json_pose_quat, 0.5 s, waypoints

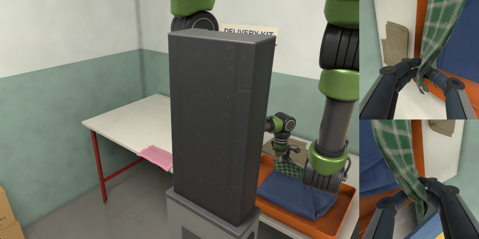R 557 -169 950, 62 0 -78, 78 -1 62, 0, tips 0 -8 146, 12 5 147, -12 4 148. L 559 34 951, 62 0 -78, -78 0 -62, 0, tips 0 12 146, 12 -4 147, -12 -5 148. Base. Camera -626 -338 1704, 68 60 -43, 65 -76 -2
{"right": {"position": [0.557, -0.169, 0.950], "rotation": [0.234, 0.670, 0.665, 0.234], "gripper": 0.000, "thumb": [0.000, -0.008, 0.146], "index": [0.012, 0.005, 0.147], "middle": [-0.012, 0.004, 0.148]}, "left": {"position": [0.559, 0.034, 0.951], "rotation": [0.233, -0.666, 0.669, -0.234], "gripper": 0.000, "thumb": [0.000, 0.012, 0.146], "index": [0.012, -0.004, 0.147], "middle": [-0.012, -0.005, 0.148]}, "base": [0.000, 0.000, 0.000]}

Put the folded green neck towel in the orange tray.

{"right": {"position": [0.511, -0.168, 0.911], "rotation": [0.199, 0.681, 0.676, 0.198], "thumb": [0.000, 0.021, 0.128], "index": [0.012, -0.016, 0.134], "middle": [-0.012, -0.021, 0.134]}, "left": {"position": [0.513, 0.035, 0.911], "rotation": [0.202, -0.677, 0.679, -0.202], "thumb": [0.000, -0.017, 0.129], "index": [0.012, 0.016, 0.135], "middle": [-0.012, 0.020, 0.134]}}
